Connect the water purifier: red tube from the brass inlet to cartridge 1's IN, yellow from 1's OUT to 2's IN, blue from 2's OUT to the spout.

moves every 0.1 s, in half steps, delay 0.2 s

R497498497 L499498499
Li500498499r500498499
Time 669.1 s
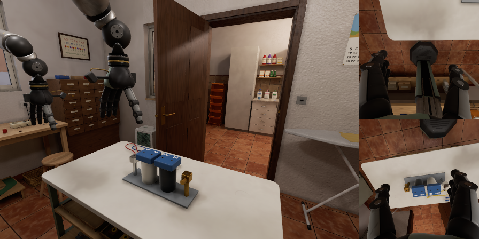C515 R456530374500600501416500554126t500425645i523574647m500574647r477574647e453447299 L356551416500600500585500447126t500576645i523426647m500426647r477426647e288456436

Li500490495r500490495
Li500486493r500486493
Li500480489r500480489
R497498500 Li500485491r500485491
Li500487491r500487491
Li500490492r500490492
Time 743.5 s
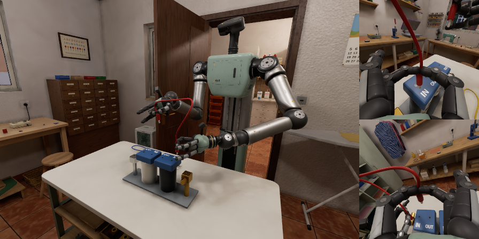C515 R475535423477519404411536528000t500491630i523578645m500505631r477577645e529565546 L494571413402502483483497598000t500510629i523422645m500495630r477422645e637546440

R527408508502514470500t500518487m500475480e480478456 L456484528497518500500
R529404510502516470500i500499500e481472446 L456486528497518500500t500487492
R529404510501516472500t500517486e474466445 L456486525499518501500
R533402508500516473500t500515489i500499500m500478484r500499500 L455484527499518501500
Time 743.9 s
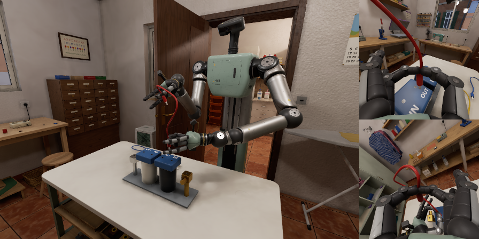C515 R481515424472527408425554539000t500491630i523577646m500505631r477577645e525561537 L484568419400501496496498600000t500510629i523422645m500495630r477422645e628544438

R532400509500516476500t500517486m500475480 L455482524497518500500m500519487
R530400511501514477500t500519484i500501500m500472476r500501500 L452482524497518500500
R527408508502512483500t500522482m500469472 L452480521499516501500
R524424506501508487500t500523479m500467467 L461482517500512500500
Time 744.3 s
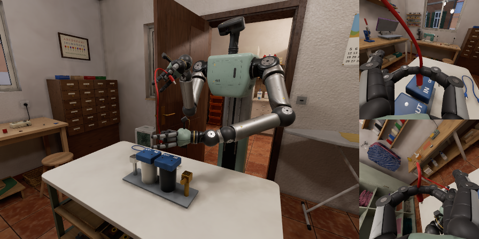C515 R487493426467534412442567547000t500491630i523577646m500505630r477576646e513550525 L474564424401500510510499599000t500510629i523422645m500495630r477422645e618541436

R516442506499506492500t500525476m500465463 L474484512499508499500
R510470504t500524478m500466466r500499500 L489490506
R504488504t500521482i500498501m500470472r500498501 L499496504500502500500
Rt500519485i500496502m500473478r500495502
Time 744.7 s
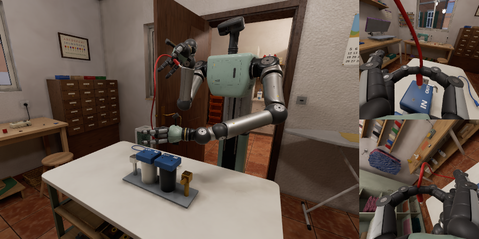C515 R491481426465536414449570550000t500492630i523578646m500505630r477578646e506540518 L467562426401500517517500599000t500510629i523422645m500495630r477422645e611539436

Rt500516488m500477483r500495502
Rt500513490i500499500m500480486r500498501
Ri500501499r500501499
R501500501t500514490r500503499
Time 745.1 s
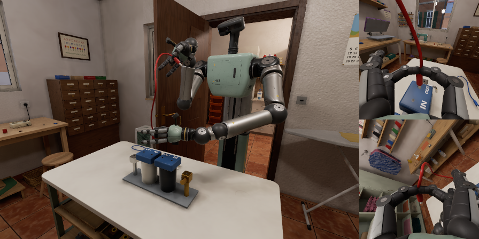C515 R491481426465536414449570550000t500491630i523574647m500504630r477573647e506540518 L467562426402500517517500598000t500510629i523422645m500495630r477422645e611539436

R501500501
hold
Ri500502499r500501499
hold
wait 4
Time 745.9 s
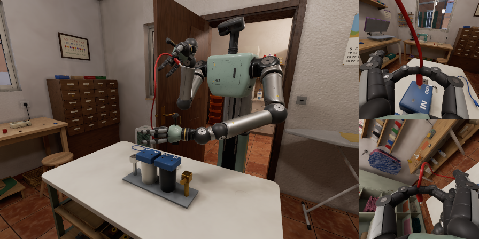C515 R491481426465536414449570550000t500491630i523577645m500504631r477577645e506540518 L467562426402500517517500598000t500510629i523422645m500495630r477422645e611539436

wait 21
Lt500487491
hold
hold
hold
hold
hold
hold
hold
hold
hold
hold
hold
hold
hold
hold
hold
hold
hold
hold
hold
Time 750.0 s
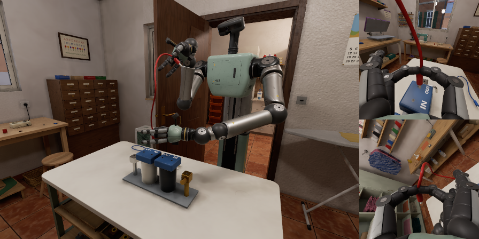C515 R491481426465536414449570550000t500491630i523577645m500505631r477578645e506540518 L467562426402500517517500598000t500510629i523422645m500495630r477422645e611539436

hold
hold
hold
hold
hold
hold
hold
hold
hold
hold
hold
hold
hold
hold
hold
Rr500501500
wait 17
Lt500490493i500498499m500515490r500497498
Lt500500497i500488493m500501497r500488493
Lt500511499i500482489m500486500r500482489
Lt500515501m500481501
Lt500516502i500487491m500481501r500487491
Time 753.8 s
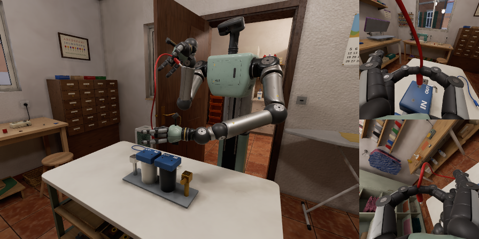C515 R491481426465536414449570550000t500491630i523577645m500505631r477578645e506540518 L467562426402500517517500598000t500512629i523416642m500493630r477416642e611539436

Lt500509501i500490493m500490501r500491493
Lr500493494
Lt500500499
Lm500501500
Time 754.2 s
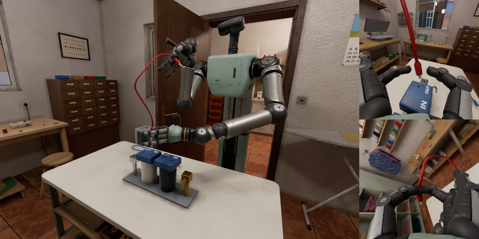C515 R491481426465536414449570550000t500491630i523577645m500505631r477578645e506540518 L467562426401500517517500599032t500526630i523399631m500475631r477400631e611539436

hold
hold
hold
L503496503
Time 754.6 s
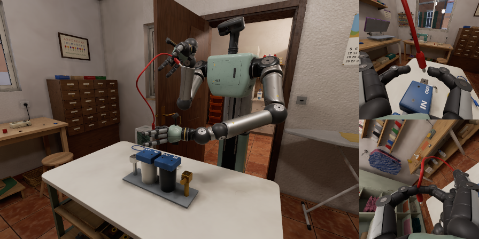C515 R491481426465536414449570550000t500491630i523577645m500505631r477578645e506540518 L467562426401500517517500599032t500525629i523399630m500476631r477397629e611539436

L506496502
L513498501e505494494
L523498499
L535498496
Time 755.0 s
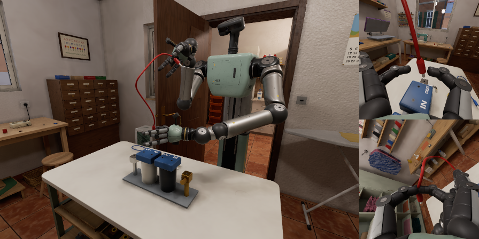C515 R491481426465536414449570550000t500491630i523577645m500505631r477578645e506540518 L468561426401500517517500599031t500525629i523399630m500476631r477397629e612538435

L546498496
L543498500500494500500
L525498511500484500500
L510498525499476501500
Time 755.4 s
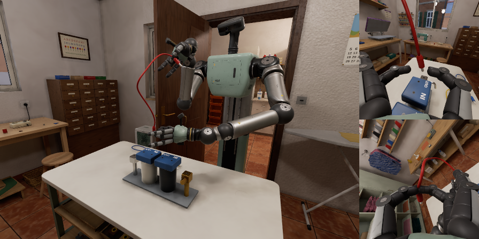C515 R491481426465536414449570550000t500491630i523577645m500505631r477578645e506540518 L476561425401500516516500599031t500525629i523399630m500476631r477397629e621539434

L506496529499472501500
L507496528500470500500e513528525
L509498529500470500500
L509498529500470500500
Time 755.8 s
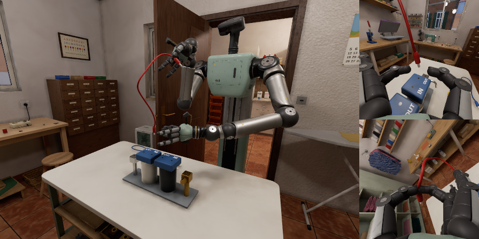C515 R491481426465536414449570550000t500491630i523577645m500505631r477578645e506540518 L479561429400500498498500600031t500525629i523399630m500476631r477397629e626545439

L509496529500470500500
L509496526500470500500
L507496528499470501500
L507498525499474501500
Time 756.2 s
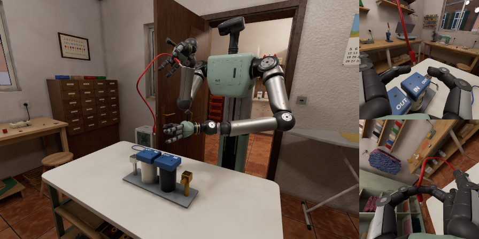C515 R491481426465536414449570550000t500491630i523577645m500505631r477578645e506540518 L481561434403500476476500597031t500525629i523399630m500476631r477397629e626553447

L505498518500480500500
L504498511
L502500504500496500500
hold
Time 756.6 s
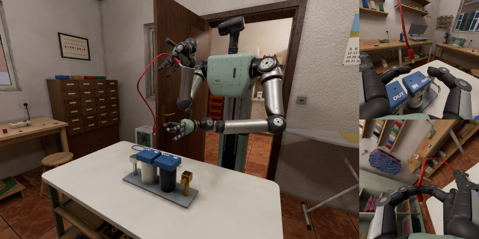C515 R491481426465536414449570550000t500491630i523577645m500505631r477578645e506540518 L482561438408500460460500592031t500525629i523399630m500476631r477397629e623558455

hold
L500496500
L494488489503500500500t500497500m500503500
L484482473507500501500t500494498i500500499m500511496r500502502e486486480
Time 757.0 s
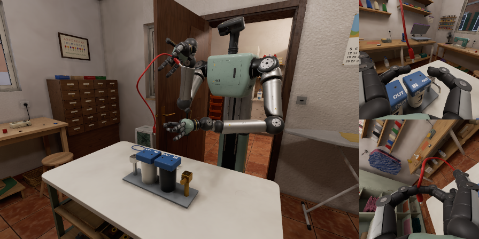C515 R491481426465536414449570550000t500491630i523577645m500505631r477578645e506540518 L482561438409500459459500591031t500525629i523399630m500476631r477397629e623558455

L475476456511500502500t500499500i500499499m500501500r500500501e477480472
L467474447513502501500t500498499m500504498
L463480457508502499500t500500501m500497502
L466488472i500496496
